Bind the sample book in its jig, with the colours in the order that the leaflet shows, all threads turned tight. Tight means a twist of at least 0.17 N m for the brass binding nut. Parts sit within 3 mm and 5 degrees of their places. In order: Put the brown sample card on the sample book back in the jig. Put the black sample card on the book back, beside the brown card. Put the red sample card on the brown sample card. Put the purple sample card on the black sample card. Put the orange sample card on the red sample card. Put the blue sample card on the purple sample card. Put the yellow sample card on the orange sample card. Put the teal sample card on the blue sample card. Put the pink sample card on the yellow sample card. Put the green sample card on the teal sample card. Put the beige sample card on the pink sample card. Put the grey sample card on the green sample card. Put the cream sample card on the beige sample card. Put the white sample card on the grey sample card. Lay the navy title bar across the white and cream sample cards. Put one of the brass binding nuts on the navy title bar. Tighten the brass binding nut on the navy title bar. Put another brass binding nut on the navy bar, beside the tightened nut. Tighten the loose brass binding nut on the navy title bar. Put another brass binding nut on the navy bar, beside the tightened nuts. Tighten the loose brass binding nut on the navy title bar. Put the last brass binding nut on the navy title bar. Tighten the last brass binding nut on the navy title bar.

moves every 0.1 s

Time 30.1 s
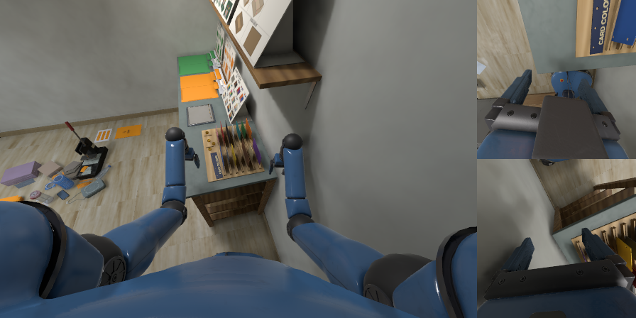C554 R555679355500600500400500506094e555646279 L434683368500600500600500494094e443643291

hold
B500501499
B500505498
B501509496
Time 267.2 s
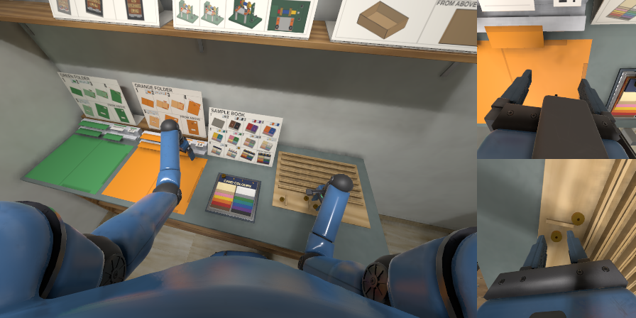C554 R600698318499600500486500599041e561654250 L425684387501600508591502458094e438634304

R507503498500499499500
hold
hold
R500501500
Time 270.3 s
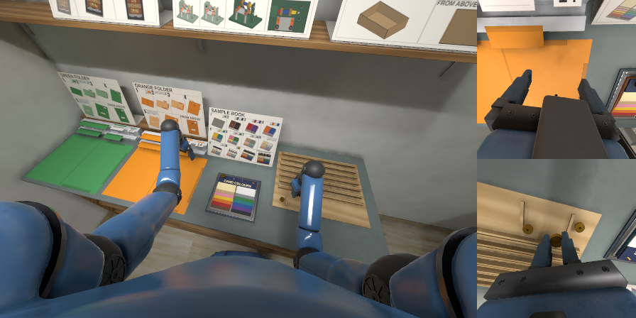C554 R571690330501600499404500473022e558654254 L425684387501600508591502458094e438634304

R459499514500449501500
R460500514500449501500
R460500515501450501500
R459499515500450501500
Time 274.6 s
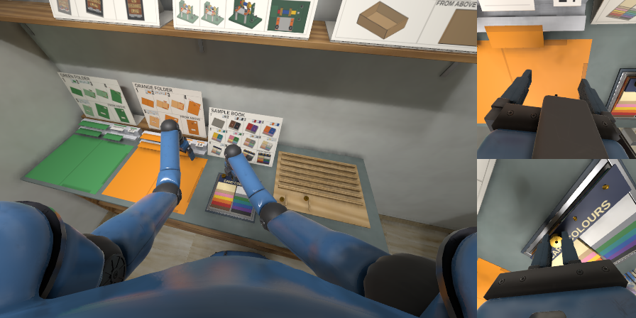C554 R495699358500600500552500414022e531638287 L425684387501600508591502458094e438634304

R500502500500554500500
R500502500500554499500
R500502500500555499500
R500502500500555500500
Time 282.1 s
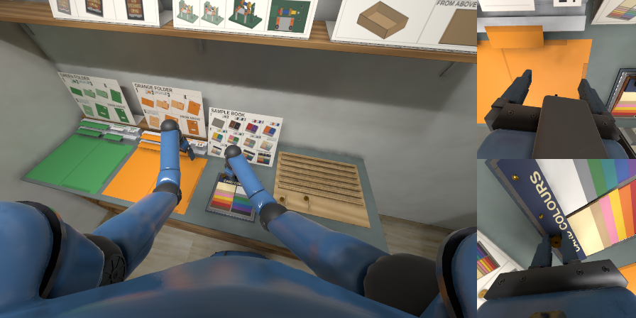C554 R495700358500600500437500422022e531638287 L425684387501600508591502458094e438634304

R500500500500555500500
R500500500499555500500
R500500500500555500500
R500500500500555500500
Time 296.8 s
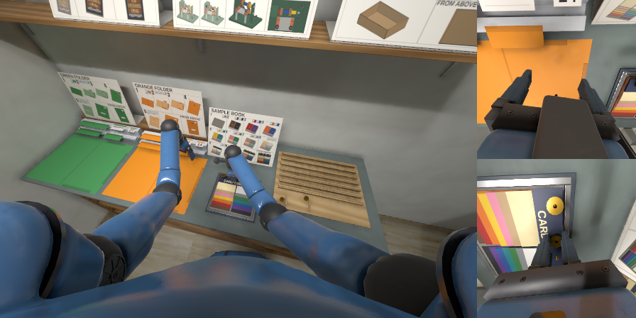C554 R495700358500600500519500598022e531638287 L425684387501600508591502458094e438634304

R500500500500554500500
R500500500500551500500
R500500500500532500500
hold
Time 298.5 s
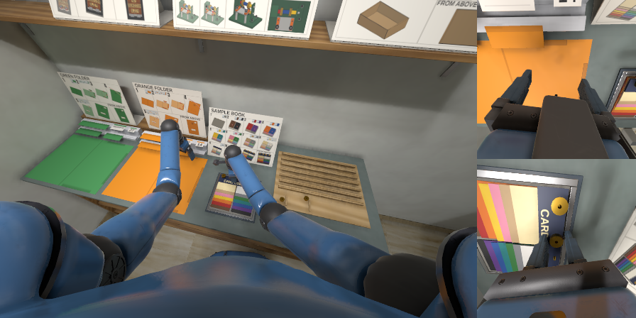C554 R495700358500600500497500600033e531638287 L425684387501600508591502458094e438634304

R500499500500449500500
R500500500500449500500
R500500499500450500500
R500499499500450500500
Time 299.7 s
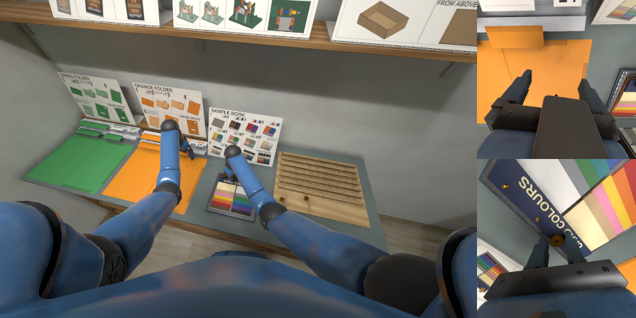C554 R495700358500600500431500427033e531638287 L425684387501600508591502458094e438634304

R500500499500449500500
R500500500500449500500
R500499500500449500500
R501499500500450500500
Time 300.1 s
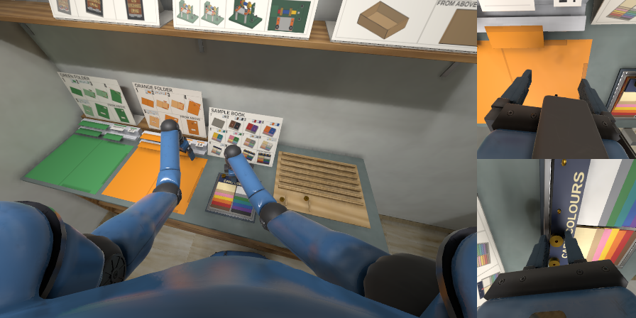C554 R495700358500600500513500401033e531638287 L425684387501600508591502458094e438634304

R501500500500450500500
R500500500500453500479
R500499500500471500500
R500499499500490500500
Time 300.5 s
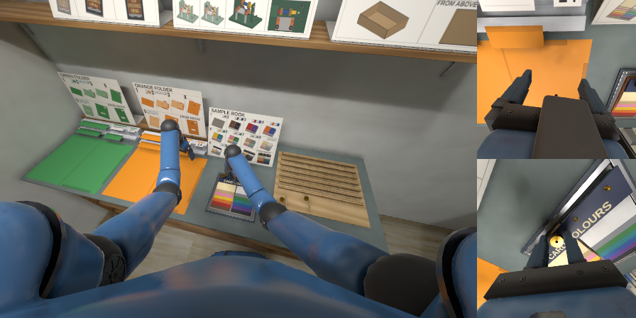C554 R495699358500600500563500422031e531638287 L425684387501600508591502458094e438634304

hold
hold
hold
R500500500500504500500
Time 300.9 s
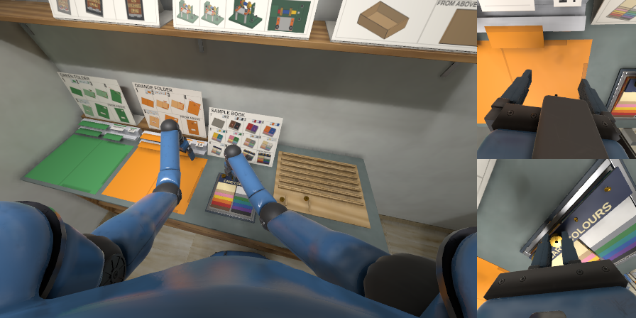C554 R495699358500600500563500422022e531638287 L425684387501600508591502458094e438634304

R500500500500523500500
R500500500500544500500
R500500500500553500500
R500500500500554500500
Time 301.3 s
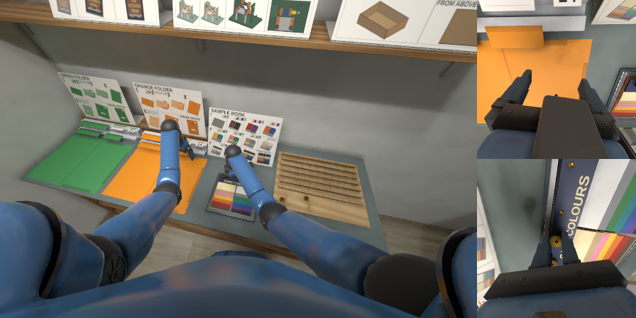C554 R495700358500600500512500401022e531638287 L425684387501600508591502458094e438634304

R500500500500554500500
R500500500500554500500
R500500500500554500500
R500500500500554499500
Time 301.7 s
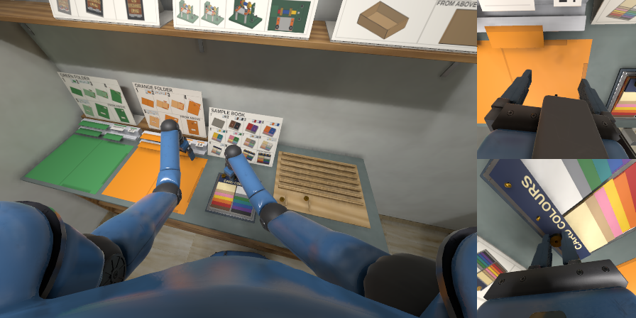C554 R495700358500600500427500432022e531638287 L425684387501600508591502458094e438634304

R500500500500554499500
R500500500500554500500
R500500500500554500500
R500500500500554500500
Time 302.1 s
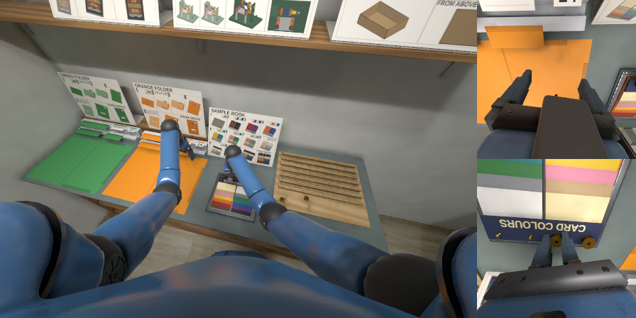C554 R495700358500600500400500508022e531638287 L425684387501600508591502458094e438634304

R500500500500554500500
R500500500500554500500
R500500500500554500500
R500500500500554500500
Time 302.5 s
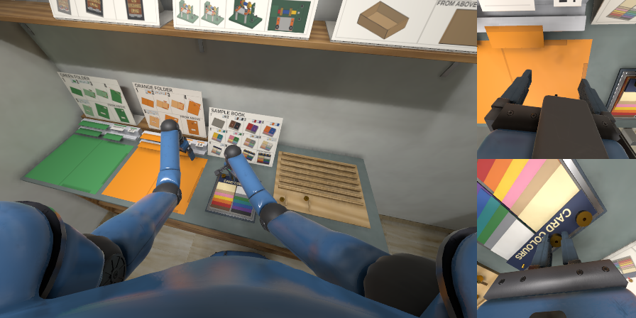C554 R495700358500600500439500579022e531638287 L425684387501600508591502458094e438634304

R500500500500554500500
R500500500500554500500
R500500500500555500500
R500500500500552500500
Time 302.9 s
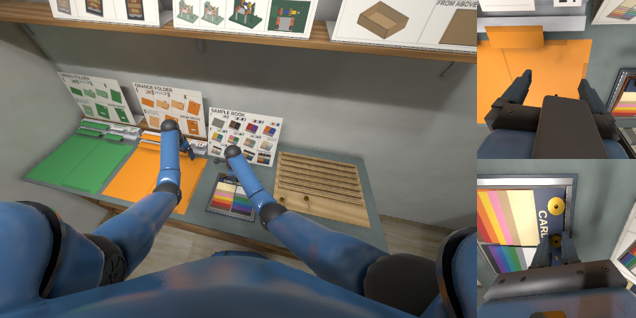C554 R495700358500600500506500600023e531638287 L425684387501600508591502458094e438634304

R500500500500533500500
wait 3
R500500500500501500512
hold
hold
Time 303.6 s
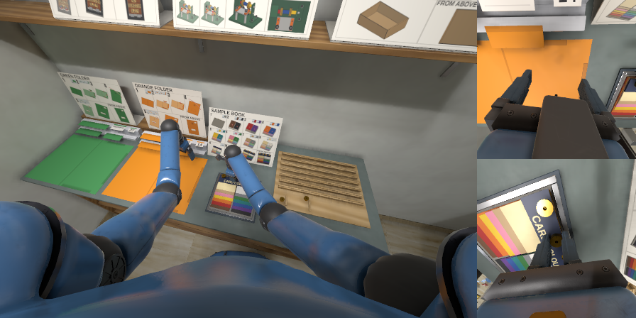C554 R495700358500600500533500594024e531638287 L425684387501600508591502458094e438634304

hold
hold
hold
R501493499500488500500
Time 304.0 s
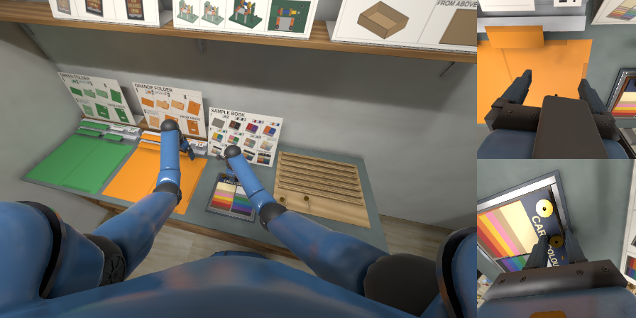C554 R495700358500600500534500594036e531638287 L425684387501600508591502458094e438634304

R501482499500466500500
R504477498500452500500
R512478494500448500500
R523485489500449500505
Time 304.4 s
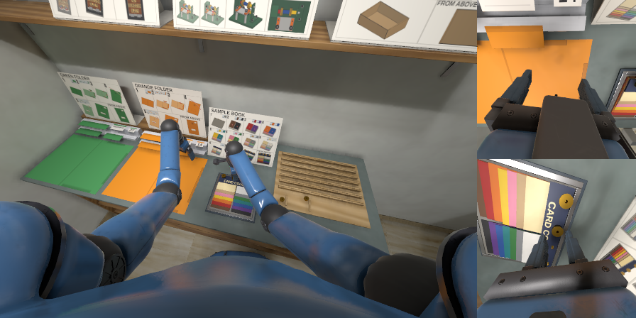C554 R497691357500600501470499595036e533640285 L425684387501600508591502458094e438634304

R533494485499451500500
R539500483499453500500
R540502482500453500500
R540502482500453500500
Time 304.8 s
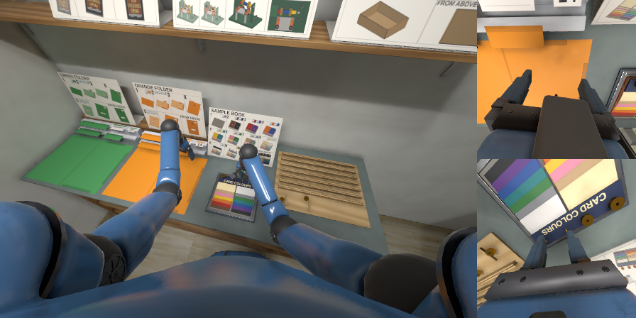C554 R513690350499600500413499550041e541646276 L425684387501600508591502458094e438634304

R540502482500454499500
R540502482500455499500
R539502482500455499500
R539501482500455500500
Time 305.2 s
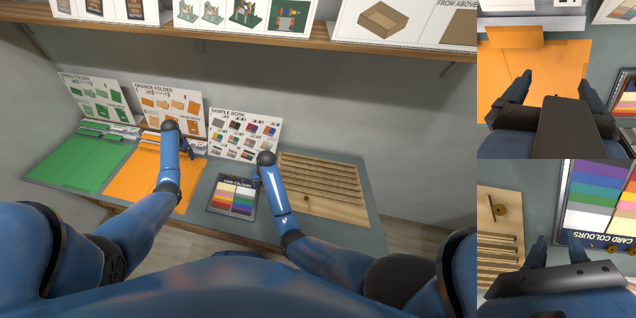C554 R531690342500600500402500482041e549651266 L425684387502600508591502458094e438634304

R540501482500456500500
R539504482500457499500
R539508482500457499500
R535511484500460499500
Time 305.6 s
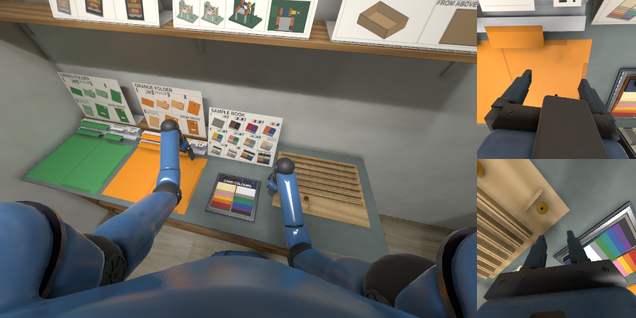C554 R548692333499600500434500425041e554654256 L425684387501600508591502458094e438634304

R528514487500464499500
R521514491500472499500
R514510494500481500500
R508506496500489500500
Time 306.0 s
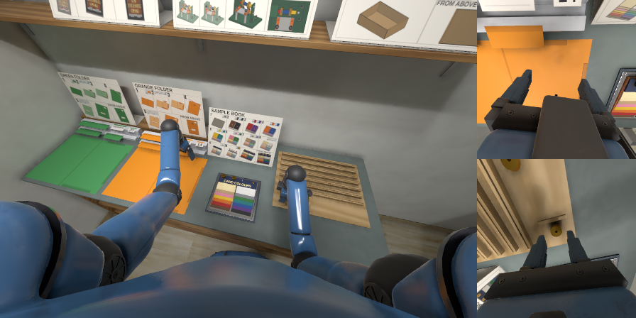C554 R558698329499600500472500404041e556654250 L425684387501600508591502458094e438634304

hold
R501500500
hold
hold
R500506500
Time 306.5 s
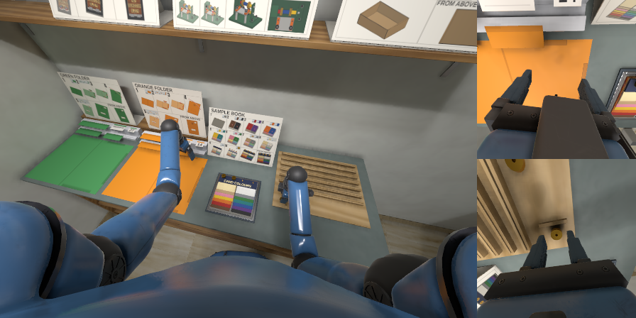C554 R559699329500600500475500403041e556654250 L425684387501600508591502458094e438634304

R500513500
R500516500
R500514500
R500508499
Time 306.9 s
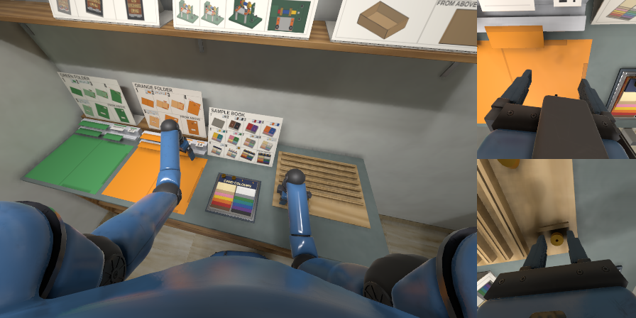C554 R559705329500600500475500403041e556655249 L425684387501600508591502458094e438634304

hold
hold
R500500500500500499471
hold
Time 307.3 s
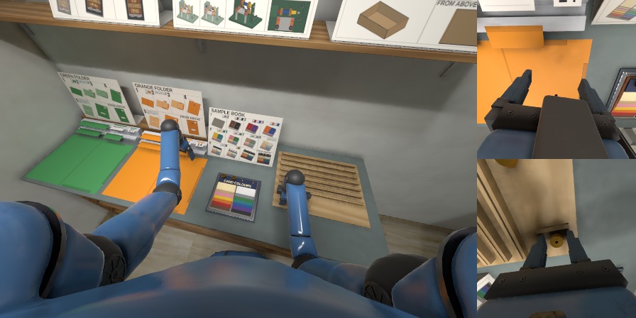C554 R559705329500600500475500403041e556655249 L425684387501600508591502458094e438634304

hold
hold
hold
hold
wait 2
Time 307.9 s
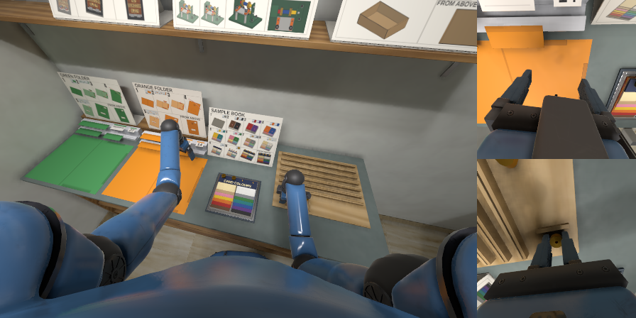C554 R559705329501600500475500403023e556655249 L425684387501600508591502458094e438634304

R498477501500485500500
R494456503500469501500
R480461510500460500500
R465477517500455500500
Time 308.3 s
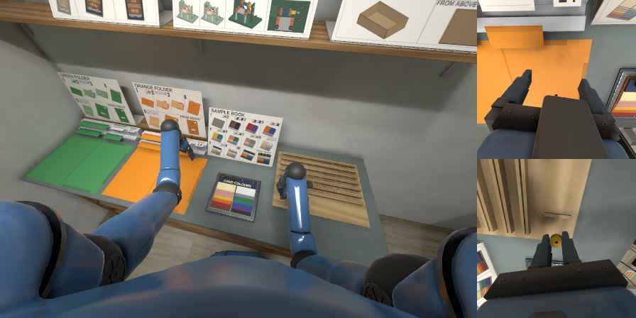C554 R555693331500600500514500401023e555654253 L425684387501600508591502458094e437634304

R456489522499453500500
R453496524500454500500
R452499524500455501500
R453499523500455501500
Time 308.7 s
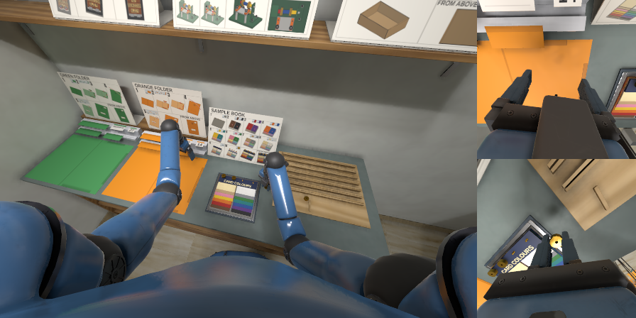C554 R535690341501600499576499435023e550651265 L425684386501600508591502458094e438634303

R453499523500455501500
R452499523500456501500
R452500524501458501500
R456502522501461501500
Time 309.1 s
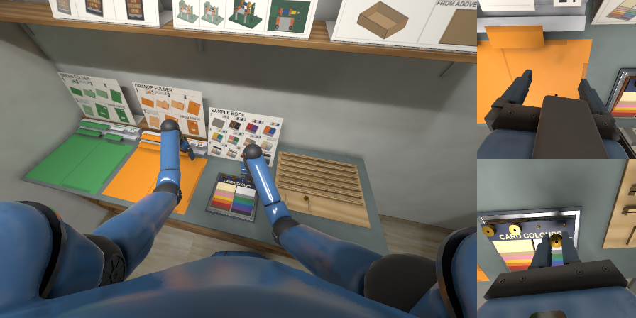C554 R514690351501600499600499497023e541645278 L425684387501600508591502458094e438634304

R473503513500476501500
R492503504
R500503500501499501500
R502503499
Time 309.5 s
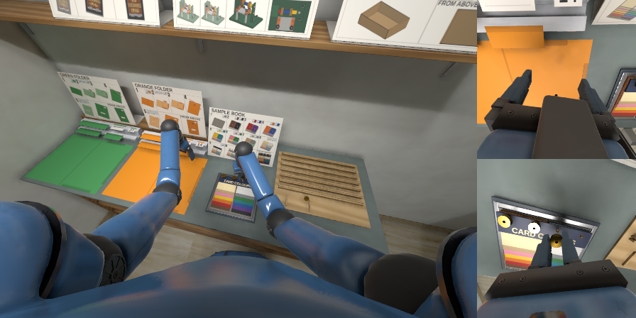C554 R507691355500600500598500519023e538643282 L425684386501600508591502458094e438634303

hold
hold
R499500501
hold
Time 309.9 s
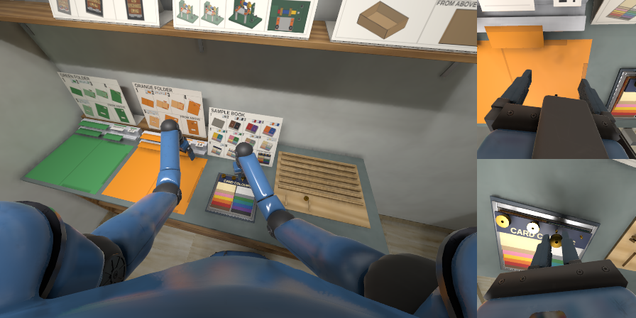C554 R507692355500600500598500519023e538643282 L425684387501600508591502458094e438634304

R500500500
R501506500
R500513500
R500513500
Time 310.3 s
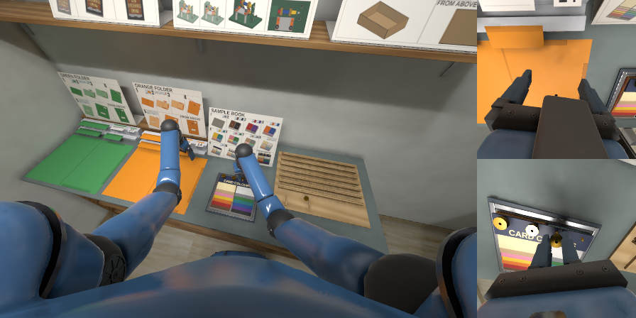C554 R507695355500600500598500519023e537643282 L425684387501600508591502458094e438634304

R500510500
R500508500
R500505500
R500502500
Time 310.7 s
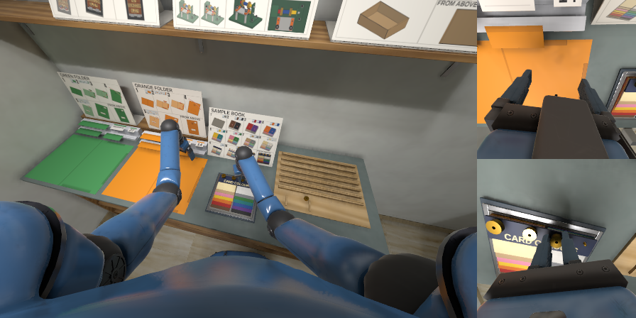C554 R507699355500600500598500519023e538643281 L425684387501600508591502458094e438634304

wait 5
R499499500
hold
hold
R499500500
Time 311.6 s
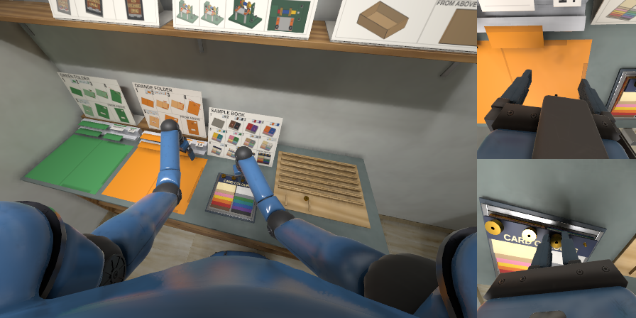C554 R507699355500600500598500519022e537643281 L425684387501600508591502458094e437634304

R499501500500504500500
R499502500500524500500
R499502500500544500500
R499502500500552500500
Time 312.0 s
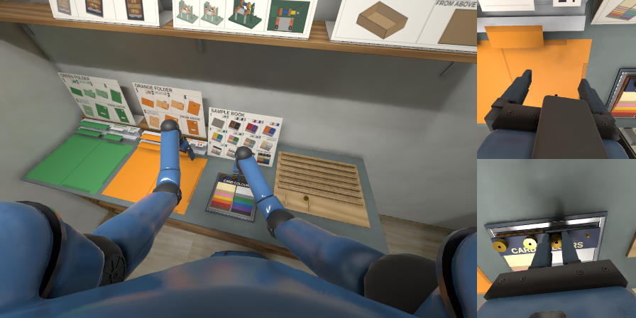C554 R507699356500600500599500484022e537643282 L425684387501600508591502458094e437634304

R499502500500554500500
R499502500500555500500
R499502500500555500500
R498502500500555500500
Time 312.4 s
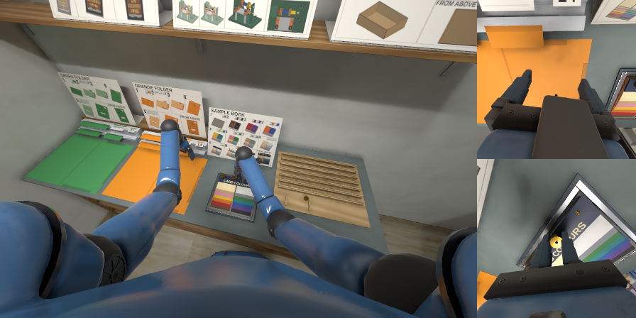C554 R507699355500600500546500411022e537643282 L425684387501600508591502458094e437634304

R498502500500555500500
R498502500500555500500
R498502501500555500500
R498502501500555500500
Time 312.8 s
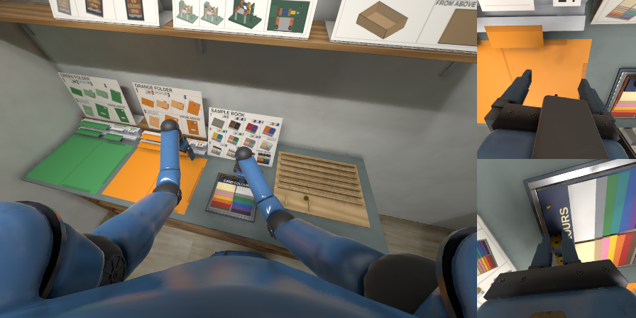C554 R507699355500600500464500407022e537643282 L425684387501600508591502458094e437634304

R498502501500555500500
R498502501500555500500
R498502501500555500500
R498502502500554500500
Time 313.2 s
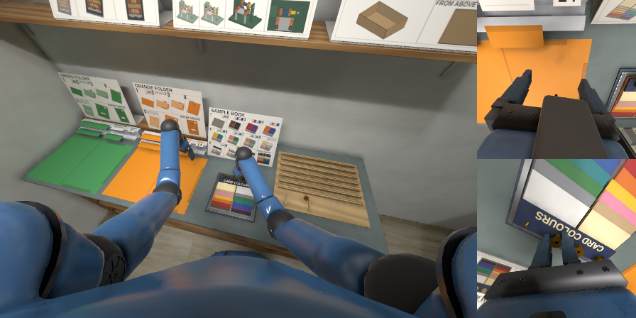C554 R507699355500600500407500464022e537643282 L425684387501600508591502458094e437634304

R498502502500554500500
R499502502500555500500
R499502502500555500500
R499502502500555500500
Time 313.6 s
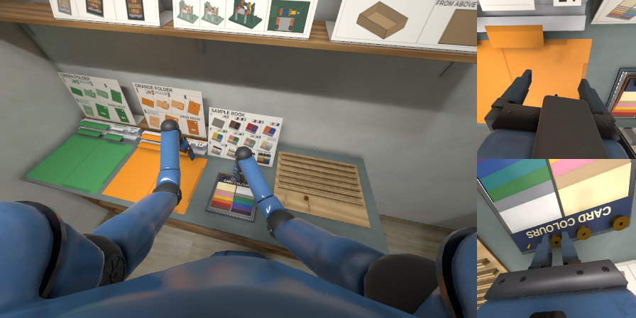C554 R507699355500600500411500545022e537643282 L425684387501600508591502458094e438634304

R499502501500555500500
R499502501500555500500
R499502501500555500500
R499502501500555500500
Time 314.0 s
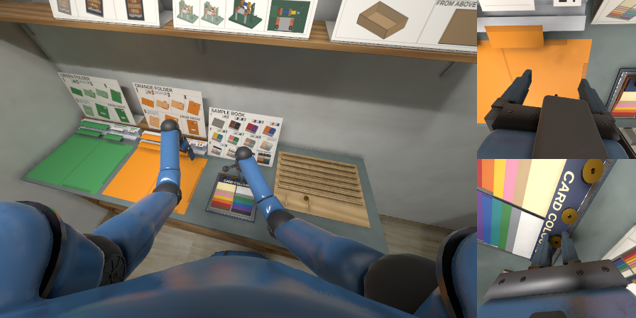C554 R506699355500600500474500597022e537643282 L425684387501600508591502458094e437634304

R500502501500555500500
R500502501500555500500
R500502500500555499500
R500502500500555500500
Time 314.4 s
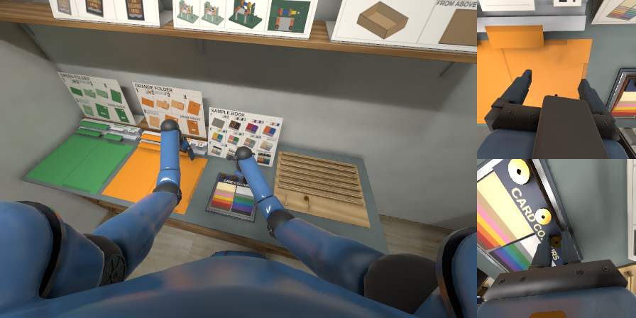C554 R507699355500600500555500584022e538643282 L425684387501600508591502458094e438634304

R499502500500551500500
R499502500500531500500
R499502500500511500500
hold
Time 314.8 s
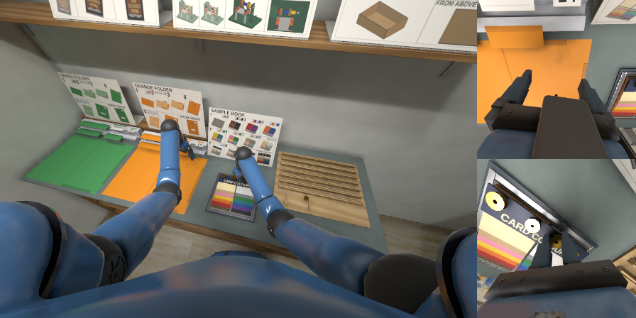C554 R506699356500600500582500557022e537643282 L425684387501600508591502458094e437634304

hold
R499502500500500500511
hold
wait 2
R500501500500496500500
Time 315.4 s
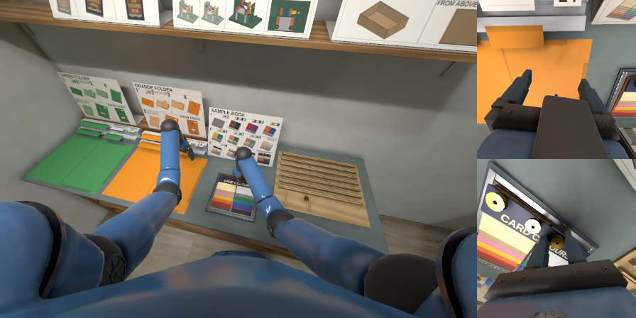C554 R506700355500600500582500557033e538643281 L425684387501600508591502458094e438634304

R501500499500477500500
R501500499500456500500
R500499500500447500500
R500499500500445500500
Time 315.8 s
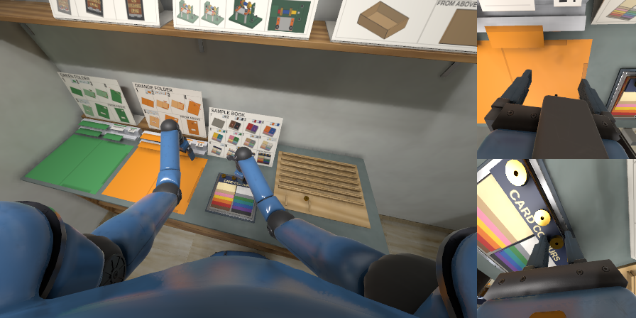C554 R506700355500600500539500592033e537643282 L425684387501600508591502458094e438634304

R500500500500445500500
R500500500500446500500
R500500500500446500500
R500499499500445500500
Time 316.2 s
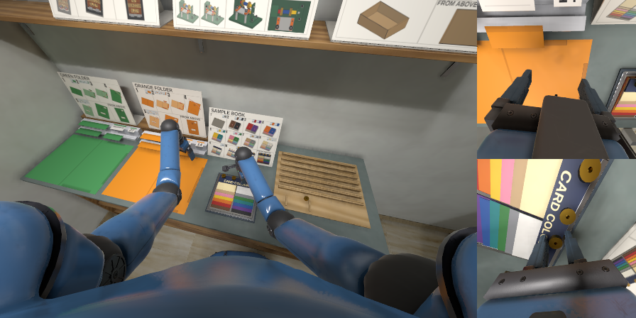C554 R507700355500600500457500590033e538643281 L425684387501600508591502458094e438634304

R500499499500445500500
R500500500500446500500
R500500500500445500500
R500500500500445500500
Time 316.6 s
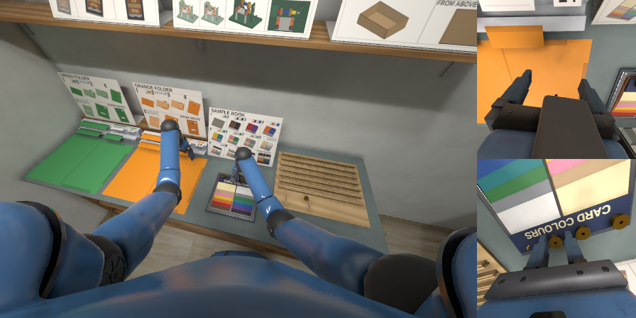C554 R506700355500600500404500527033e538643281 L425684387501600508591502458094e438634304

R500500500499445500500
R500499500499445500500
R500499500500446500500
R501500500500446500500
